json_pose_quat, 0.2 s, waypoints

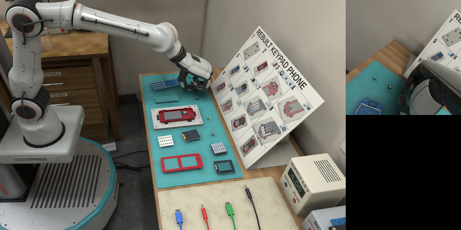R 700 53 6, 0 0 -100, 99 13 0, 0, tips 24 53 154, 26 78 157, 9 62 101, -14 58 90, -30 56 81. Base. Camera 564 -819 704, 4 72 -69, 100 -4 2
{"arm": {"position": [0.700, 0.053, 0.006], "rotation": [0.000, 0.658, 0.753, 0.003], "gripper": 0.000, "thumb": [0.024, 0.053, 0.154], "index": [0.026, 0.078, 0.157], "middle": [0.009, 0.062, 0.101], "ring": [-0.014, 0.058, 0.090], "little": [-0.030, 0.056, 0.081]}, "base": [0.000, 0.000, 0.000]}

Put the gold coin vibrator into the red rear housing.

{"arm": {"position": [0.697, 0.045, 0.017], "thumb": [0.024, 0.055, 0.153], "index": [0.026, 0.077, 0.156], "ring": [-0.014, 0.058, 0.089]}}
